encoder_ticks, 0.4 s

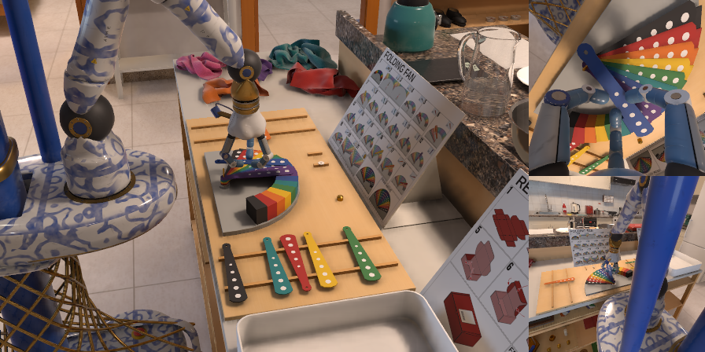R joints 12 14 12 129 1 37 -15, 405 4 879, 2 5 -100, 97 23 3, 25, tips 0 -21 132, 19 10 133, -17 8 132. Torso joints 483. Base. Camera 216 -1170 1573, 16 84 -52, 98 -20 -2
2189,2203,2182,3511,2055,2471,1879,25,0,-21,132,19,10,133,-17,8,132,483,0,0,2048

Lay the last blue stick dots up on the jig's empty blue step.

2209,2209,2180,3503,2063,2472,1844,10,0,-19,131,12,7,130,-13,7,130,483,0,0,2048
